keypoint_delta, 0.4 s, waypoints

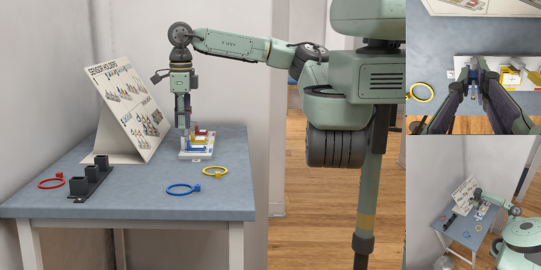R -65 272 1145, -1 100 1, 7 -1 100, 10. Base. Camera 369, -1 26 97, 100 2 0

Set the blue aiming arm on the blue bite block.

R501500500497499481500499519
